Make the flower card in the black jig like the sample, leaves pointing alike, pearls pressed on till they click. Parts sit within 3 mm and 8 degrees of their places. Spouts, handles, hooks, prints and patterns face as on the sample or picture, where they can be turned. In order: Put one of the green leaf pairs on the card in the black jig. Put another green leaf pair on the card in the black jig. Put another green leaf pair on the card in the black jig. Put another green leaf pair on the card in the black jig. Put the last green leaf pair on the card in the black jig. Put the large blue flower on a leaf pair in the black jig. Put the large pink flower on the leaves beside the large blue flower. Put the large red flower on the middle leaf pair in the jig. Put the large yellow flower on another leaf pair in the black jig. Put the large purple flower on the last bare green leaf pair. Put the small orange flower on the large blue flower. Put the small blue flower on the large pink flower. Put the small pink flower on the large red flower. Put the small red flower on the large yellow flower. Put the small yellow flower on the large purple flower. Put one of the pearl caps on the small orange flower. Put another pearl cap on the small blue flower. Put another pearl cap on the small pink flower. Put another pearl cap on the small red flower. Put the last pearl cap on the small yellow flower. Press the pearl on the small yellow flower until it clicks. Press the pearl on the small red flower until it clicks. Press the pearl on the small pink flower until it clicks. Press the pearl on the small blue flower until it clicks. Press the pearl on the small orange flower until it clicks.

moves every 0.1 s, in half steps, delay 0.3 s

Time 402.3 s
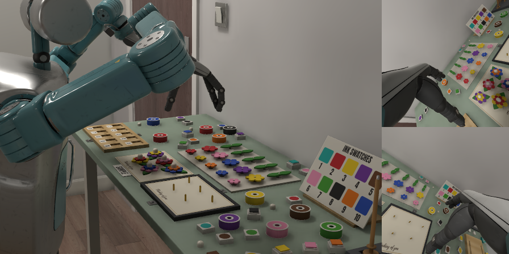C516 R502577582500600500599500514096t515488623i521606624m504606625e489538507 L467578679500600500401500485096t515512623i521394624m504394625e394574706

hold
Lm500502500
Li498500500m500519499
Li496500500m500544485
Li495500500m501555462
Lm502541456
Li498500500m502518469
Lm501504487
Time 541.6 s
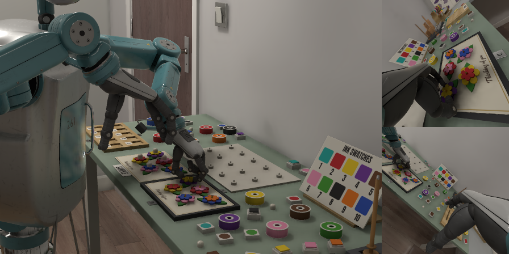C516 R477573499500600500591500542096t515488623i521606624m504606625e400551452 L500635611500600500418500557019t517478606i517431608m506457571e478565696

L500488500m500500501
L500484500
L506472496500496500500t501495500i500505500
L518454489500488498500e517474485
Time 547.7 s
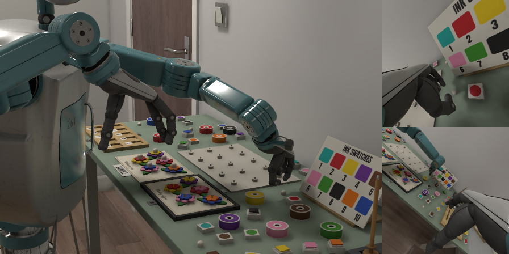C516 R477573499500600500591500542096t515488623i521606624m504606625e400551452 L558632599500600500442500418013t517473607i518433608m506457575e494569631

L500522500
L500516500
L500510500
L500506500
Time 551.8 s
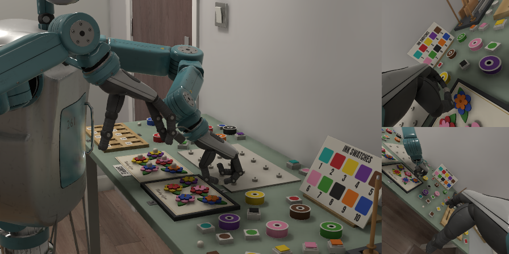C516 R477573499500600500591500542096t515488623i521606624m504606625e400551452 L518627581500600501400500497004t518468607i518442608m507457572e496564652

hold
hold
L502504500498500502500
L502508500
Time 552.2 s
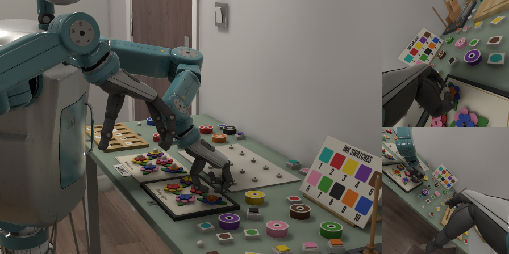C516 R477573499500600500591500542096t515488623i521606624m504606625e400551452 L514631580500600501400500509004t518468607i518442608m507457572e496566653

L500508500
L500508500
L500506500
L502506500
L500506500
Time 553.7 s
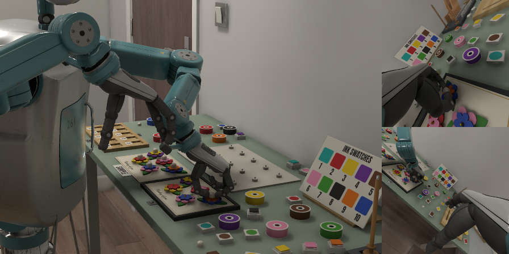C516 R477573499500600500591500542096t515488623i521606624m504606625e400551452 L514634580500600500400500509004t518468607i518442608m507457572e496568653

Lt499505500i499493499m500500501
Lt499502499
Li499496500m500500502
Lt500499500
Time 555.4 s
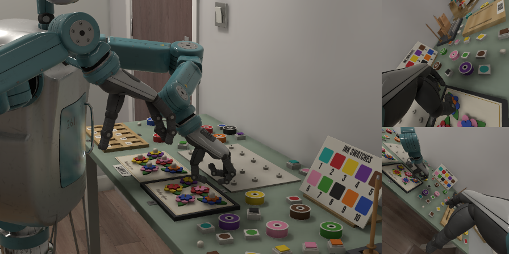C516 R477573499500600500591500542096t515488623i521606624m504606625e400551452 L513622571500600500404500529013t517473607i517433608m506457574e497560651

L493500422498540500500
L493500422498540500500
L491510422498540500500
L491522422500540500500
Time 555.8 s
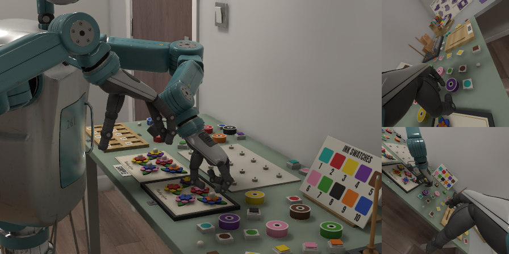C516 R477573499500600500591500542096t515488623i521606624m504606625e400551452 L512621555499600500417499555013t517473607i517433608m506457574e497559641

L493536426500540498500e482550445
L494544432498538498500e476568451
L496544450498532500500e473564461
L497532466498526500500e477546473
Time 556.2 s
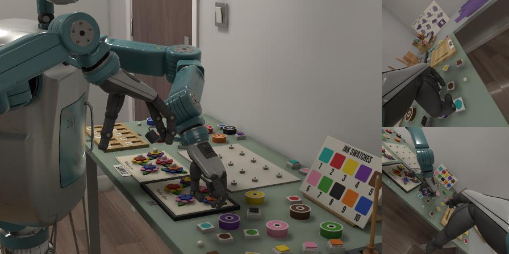C516 R477573500500600500591500542096t515488623i521606624m504606625e400551452 L510623538499600500436499577013t517473607i517433608m506457574e495561629

L497518484498516498500e488526488
hold
L502500500500500500500
hold
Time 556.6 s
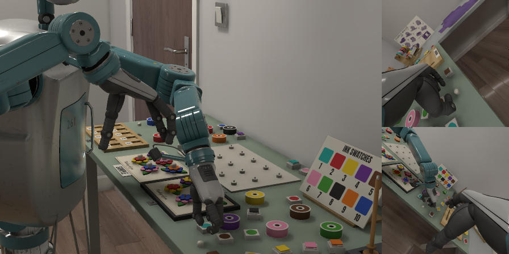C516 R477572499500600500591500542096t515488623i521606624m504606625e400551452 L509631527499600500456500590013t517473607i517433608m506457574e490573621

hold
hold
L490510500
L484522497502500498500
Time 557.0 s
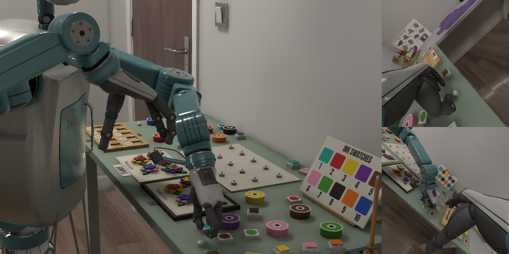C516 R477573499500600500591500542096t515488623i521606624m504606625e400551452 L509632526499600499458500591013t517473607i517433608m506457574e489574620

L486528496
L494528498e490524496
L500524500e490528500
L500518500e490522500
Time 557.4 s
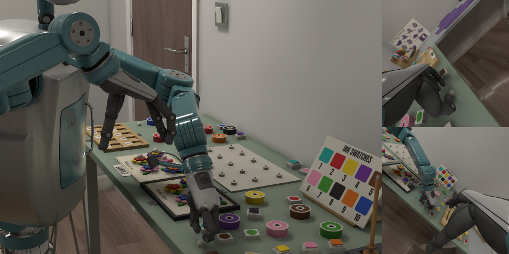C516 R477573499500600500591500542096t515488623i521606624m504606625e400551452 L507634526500600500458500591013t517473607i517433608m506457574e489575620

L500510500e494512500
L500506500
hold
hold
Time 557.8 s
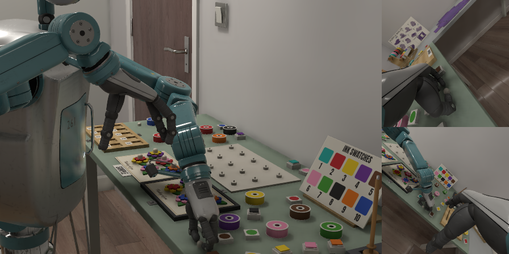C516 R477573499500600500591500542096t515488623i521606624m504606625e400552452 L507639526500600500458500591013t517473607i517433608m506457574e487580619

Lt500497500i500503500
Lt501495500i501505500
Li501505500
Lt500497500i500505500
Li500505500
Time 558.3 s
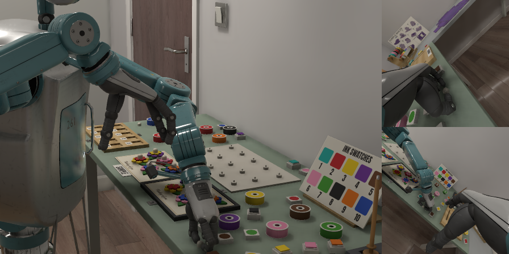C516 R477573499500600500591500542096t515488623i521606624m504606625e400551452 L507639526500600500458500591011t517472607i517435608m506457574e486581619

Lt500498500i501505500
Li500503500
Lt500501499i500500499
Lt500502499m500500499
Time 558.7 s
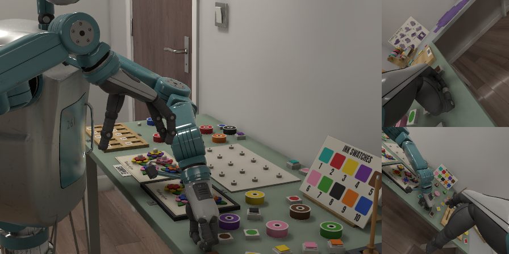C516 R477573499500600500591500542096t515488623i521606624m504606625e400551452 L507639526500600500458500591004t517468607i518441608m507457574e486581619

hold
Lt500499500i500502500m500500498
L500498500
L500496500
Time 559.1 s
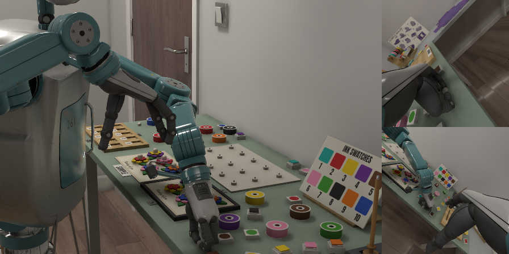C516 R477573499500600500591500542096t515488623i521606624m504606625e400551452 L507639526500600500458500591005t517469606i518441608m507457573e487581619

L500492500
L500486500
L500474500
L500464502
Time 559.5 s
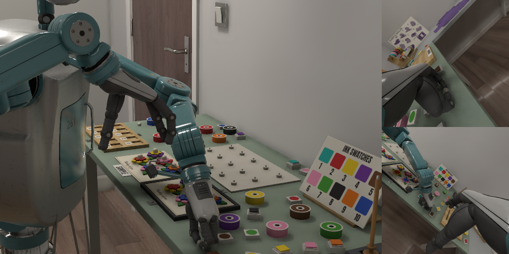C516 R477573499500600500591500542096t515488623i521606624m504606625e400551452 L507639526500600500458500591004t517468607i518442608m507457572e487581619

L498450514
L495438530
L492440554
L487452574
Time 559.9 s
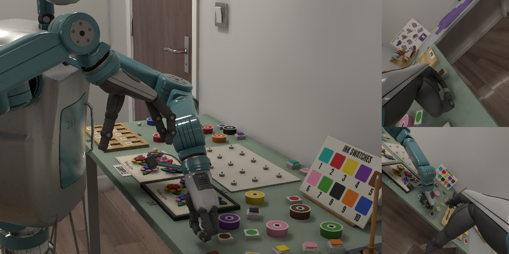C516 R477573499500600500591500542096t515488623i521606624m504606625e400551452 L507633526500600500458500591004t517468607i518442608m507457572e488579620

L487472588e523486589
L487488594e515492595
L485498596e507498596
L483502595
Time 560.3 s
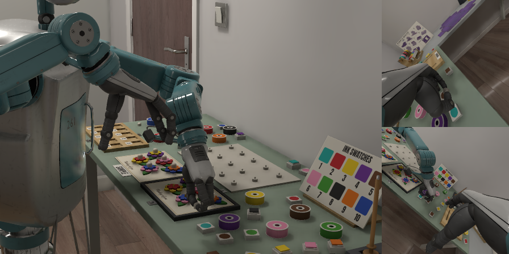C516 R477573499500600500591500542096t515488623i521606624m504606625e400551452 L505621538501600500458501591004t517468607i518442608m507457572e493574631

L485512598
L485522596
L485534592
L485542584
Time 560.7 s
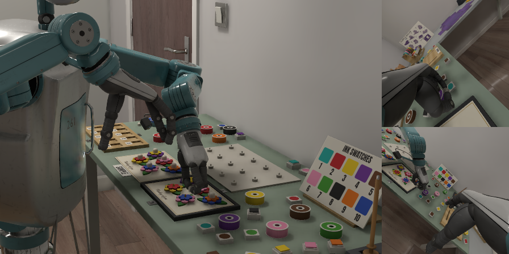C516 R477573499500600500591500542096t515488623i521606624m504606625e400551452 L502621558501600500458501591004t517468607i518442608m507457572e494574651

L490538564
L493528542
L497516520
hold
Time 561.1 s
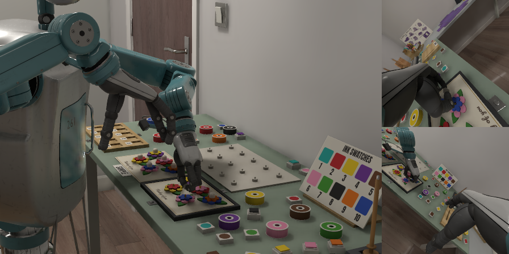C516 R477573500500600500591500542096t515488623i521606624m504606625e400551452 L499628577501600500458500591004t517468607i518442608m507457572e490577670

hold
hold
L500504500
L500508498
L500510498500502502500
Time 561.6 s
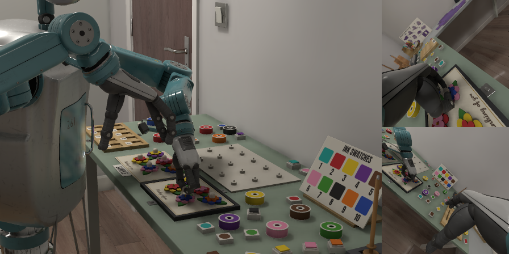C516 R477573499500600500591500542096t515488623i521606624m504606625e400551452 L498631580500600500458500591004t517468607i518442608m507457572e487579675

L500508500
L500508500500500500500
L500508500
L500506500
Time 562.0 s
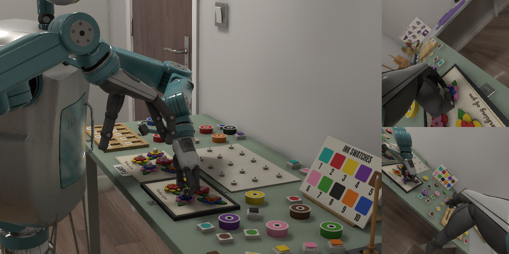C516 R477573499500600500591500542096t515488623i521606624m504606625e400551452 L498632580500600500459500591004t517468607i518442608m507457572e487579675

L500504500
hold
hold
hold
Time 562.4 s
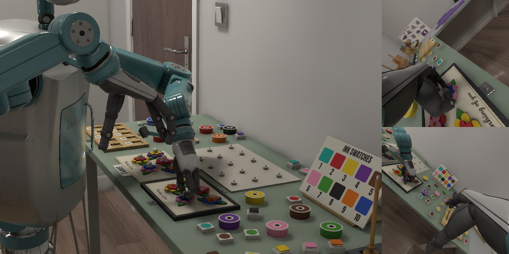C516 R477573499500600500591500542096t515488623i521606624m504606625e400551452 L498633580500600500459500591004t517468607i518442608m507457572e487580675

hold
Li500501500
Lt500501500i500499500
Lt500502500i500498500
Lt500503501i500497500
Lt500504500i500497500
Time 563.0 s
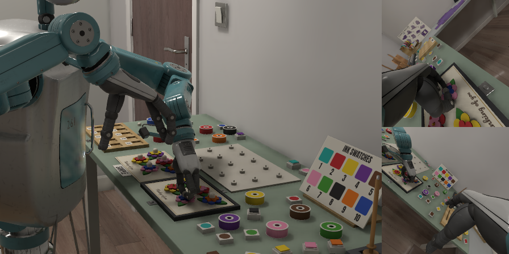C516 R477573499500600500591500542096t515488623i521606624m504606625e400551452 L498634580500600500459500591004t517468607i518442608m507457572e486580675

Lt500504500i499493500m500500501
Lt500502499i499494499m500500502
hold
Lt500499500
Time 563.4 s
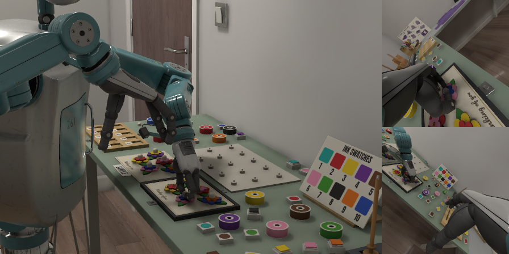C516 R477573499500600500591500542096t515488623i521606624m504606625e400551452 L498634580500600500459500591009t517471607i518439608m507457572e486580675

L500498500
L500494500e504490500
L500486500
L500480500
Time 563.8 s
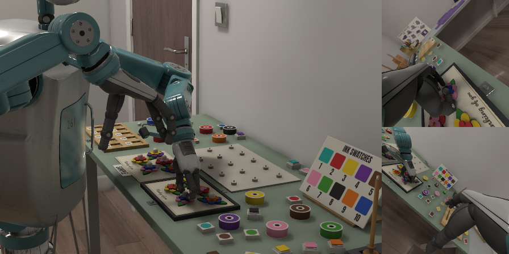C516 R477573499500600500591500542096t515488623i521606624m504606625e400551452 L498634580500600500459500591013t517473606i517433607m507457574e486580675

L506476502500498500500
L518478509500496500500
L539476519502494498500
L565470530504490496500
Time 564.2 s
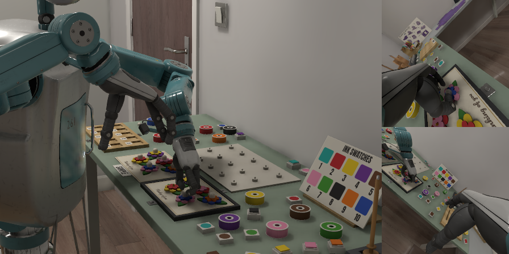C516 R477573499500600500591500542096t515488623i521606624m504606625e400551452 L498630580500600500459500591013t517473607i517433607m507457574e487578675

L583468539504486496500
L592472545504484496500
L598478547504482494500
L602484550504482494500e502476508
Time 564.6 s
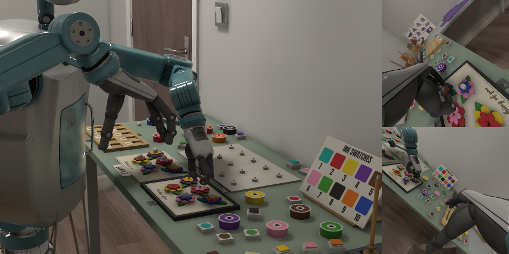C516 R477573499500600500591500542096t515488623i521606624m504606625e400551452 L508625585502600502453499588013t517473607i517433607m507457574e488574677

L602490550504482494500e502478504
L602494550504484494500
L600500549504484494500
L602504550504482492500
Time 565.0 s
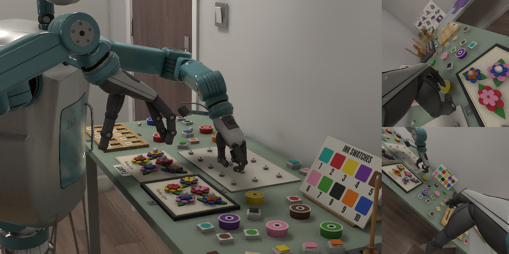C516 R477573499500600500591500542096t515488623i521606624m504606625e400551452 L529620595504600505443498582013t517473607i517433607m507457574e488569680

L602506548504482492500
L602510548506484494500
L602514548506484494500
L603520544504482492500
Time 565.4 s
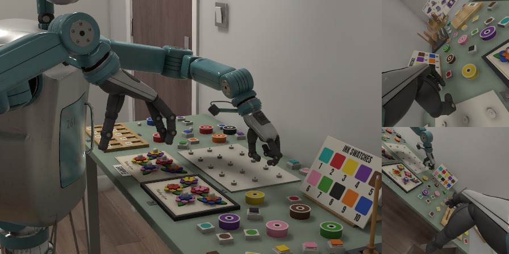C516 R477573499500600500591500542096t515488623i521606624m504606625e400551452 L551621606508599509433499574013t517473607i517433607m507457574e489567679

L597526539504484492500
L589530533504486494500
L573534525504488494500i500501500
L552534512504490496500
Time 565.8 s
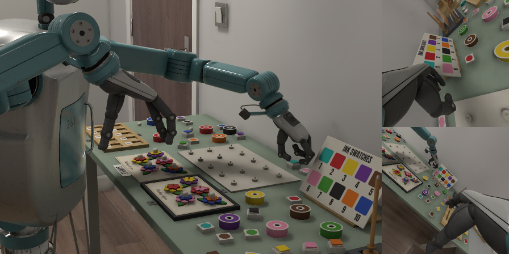C516 R477573499500600500591500542096t515488623i521606624m504606625e400551452 L572624616510599513424499565013t517473607i517433607m507457574e492568670

L530528503502492496500
L514514498
hold
L502500498
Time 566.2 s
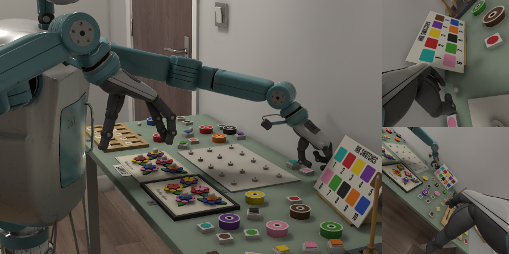C516 R477573499500600500591500542096t515488623i521606624m504606625e400551452 L586630620511598516419499559012t517473607i517434607m507457574e495570653

hold
hold
L492510492502500500500
L488522486
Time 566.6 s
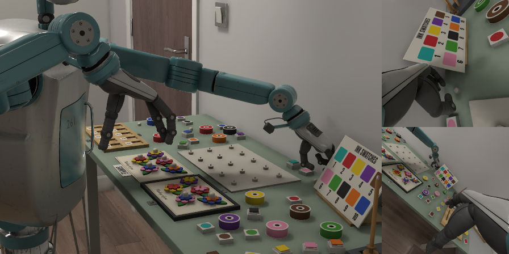C516 R477573500500600500591500542096t515488623i521606624m504606625e400551452 L587631620512598516419500558012t517473607i517434607m507457574e495571648

L490528490
L496528496
L498524500
L500518500
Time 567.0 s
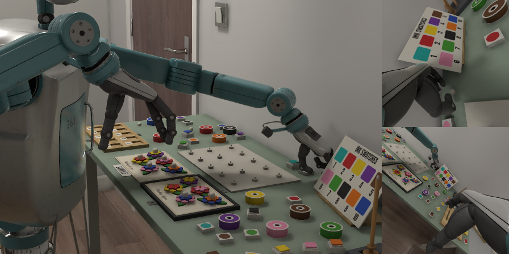C516 R477573500500600500591500542096t515488623i521606624m504606625e400551452 L585634619512598517419500558012t517473607i517434607m507457574e495572649

L500512500
L500506500
hold
hold
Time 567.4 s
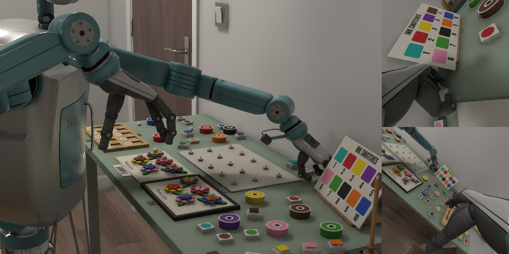C516 R477573499500600500591500542096t515488623i521606624m504606625e400551452 L585639618512598517419500558012t517473607i517434607m507457574e494574646

Lt500495500i500505500
hold
hold
Li500505500
Lt500499500
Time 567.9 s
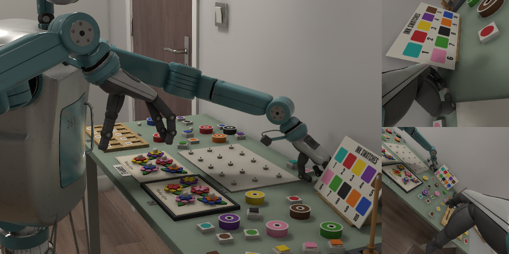C516 R477573499500600500591500542096t515488623i521606624m504606625e400551452 L585639618512598517419500558009t517470607i518436608m507457574e494574645

Lt500498500i500505500
Lt500501499i500501499
Lm500500499
hold
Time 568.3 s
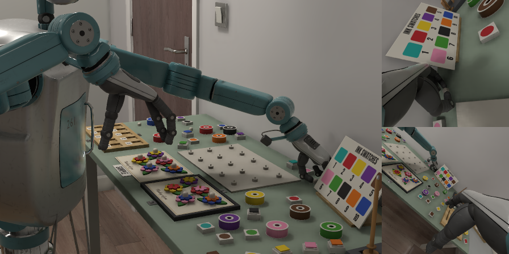C516 R477573499500600500591500542096t515488623i521606624m504606625e400551452 L585639618512598517419500558004t517468607i518441608m507457574e494574645

Lt500499500i500501500
Lm500500499
L500498500
L500494500
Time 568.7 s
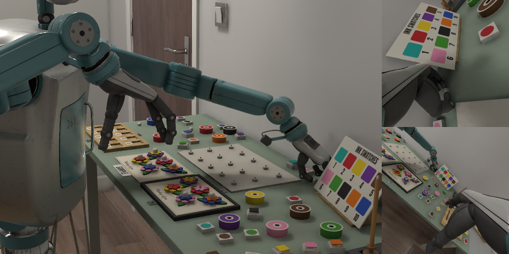C516 R477573499500600500591500542096t515488623i521606624m504606625e400551452 L585639618512598517419500558005t517469606i518441607m507457573e494574645

L500490500
L500482500
L500470500
L494456498e507476542
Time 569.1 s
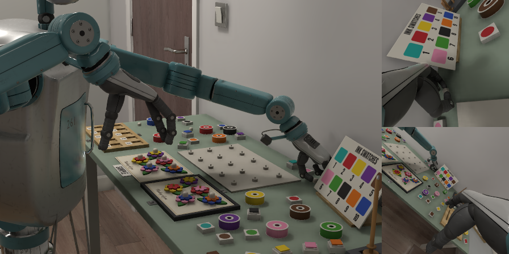C516 R477573499500600500591500542096t515488623i521606624m504606625e400551452 L585638618512598517419500558004t517468606i518442608m507457572e494574646

L480444493e504468564
L456446488
L433452482
L413466475
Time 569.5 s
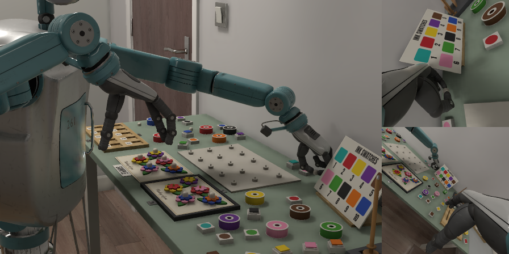C516 R477573499500600500591500542096t515488623i521606624m504606625e400551452 L584631618512598517419500558004t517468606i518442608m507457572e495571651

L403482471
L401492469
L399498469e485496539
L399500471e487498532
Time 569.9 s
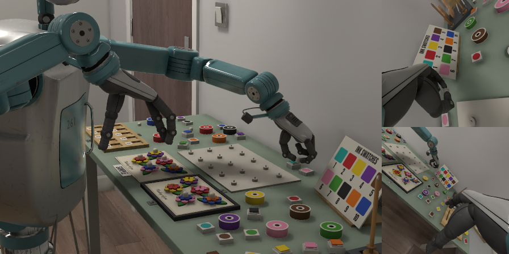C516 R477573499500600500591500542096t515488623i521606624m504606625e400551452 L569622614512598518419500558004t517468606i518442608m507457572e493566668

L399500471e489502522
L399502469e494506514
L401500469e496506508
L401506471
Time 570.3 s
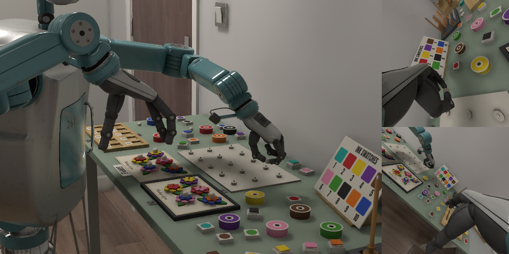C516 R477573499500600500591500542096t515488623i521606624m504606625e400551452 L549621608513598517418500558004t517468606i518442608m507457572e490565678

L401512471
L403524471
L409534473
L423536477e503528478
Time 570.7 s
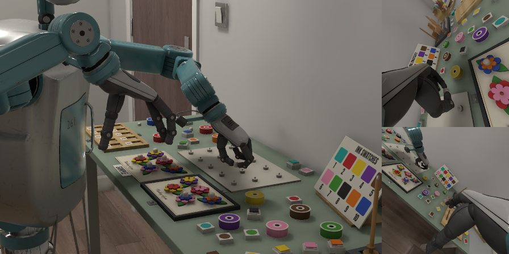C516 R477573499500600500591500542096t515488623i521606624m504606625e400551452 L528622602512598517419500558004t517468606i518442608m507457572e488567680

L445530484
L468518491
L486508496
hold
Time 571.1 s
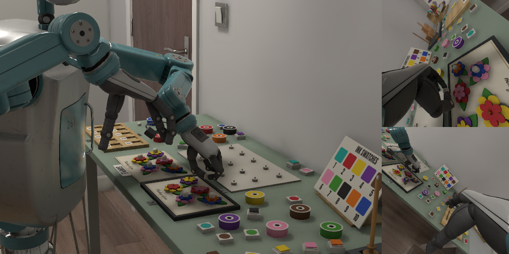C516 R477573499500600500591500542096t515488623i521606624m504606625e400551452 L510629596512598517419500558004t517468606i518442608m507457572e488574676

hold
hold
L502504500
L502508498
L500510498
